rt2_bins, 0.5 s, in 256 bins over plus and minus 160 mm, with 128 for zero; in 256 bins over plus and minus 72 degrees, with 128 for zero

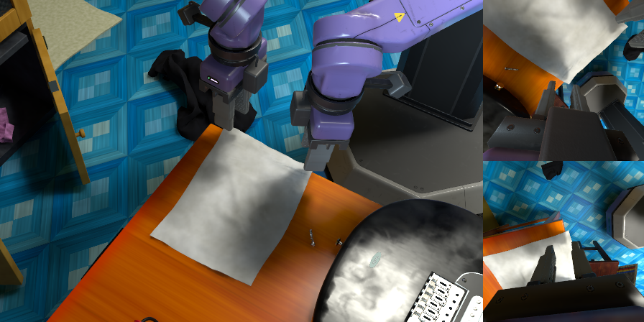R 606 -194 779, 2 -2 -100, -100 5 -2, 30. L 609 -56 779, 0 -8 -100, -84 -54 5, 30. Camera 1127 122 1480, -52 -30 -80, -52 86 2

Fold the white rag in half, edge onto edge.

0 126 128 129 129 127 130 174 125 129 129 133 124 92 175
